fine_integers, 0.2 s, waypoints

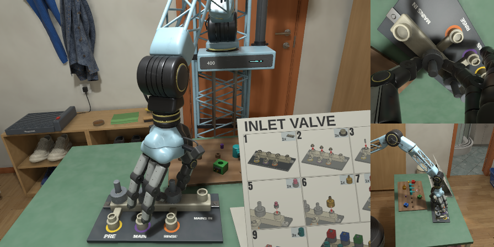R 859 -160 63, 3 -2 -100, 73 -68 3, 33, tips 0 -30 176, 30 95 177, 0 27 178, -30 94 176. Base. Camera 1335 -62 458, -90 -10 -42, -9 99 -6
85923,-16021,6331,28562,12420,245,3289,0,-2967,17595,3035,9476,17652,0,2652,17772,-3034,9442,17629,0,0,0

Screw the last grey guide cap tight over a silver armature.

86241,-15689,6310,28597,12358,294,3652,0,-3196,17609,3034,9434,17670,0,2741,17767,-3034,9540,17626,9,-1,5
